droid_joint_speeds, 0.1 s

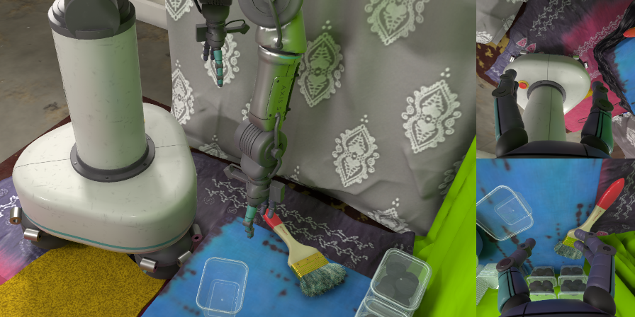R joints 88 25 -12 93 -47 13 -21, 229 -353 119, 5 -8 -100, 72 69 -3, 45, tips 0 -30 97, 8 27 97, -8 27 97. L joints 90 -2 55 104 80 56 19, 224 -24 223, 0 0 -100, 0 -100 0, 83, tips 0 50 96, 8 -49 97, -8 -49 97. Torso joints 7. Camera 12 -887 780, 23 71 -67, 96 -26 5

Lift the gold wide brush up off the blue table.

[-0.57, -0.40, 0.52, -1.03, 0.74, -0.73, 0.66, 0.44, 0.000, 0.035, 0.000, 0.000, -0.025, -0.002, 0.000, -0.025, -0.002, 0.00, 0.00, 0.00, 0.00, 0.00, 0.00, 0.00, 0.00, 0.000, 0.000, 0.000, 0.000, 0.000, 0.000, 0.000, 0.000, 0.000, 0.000]
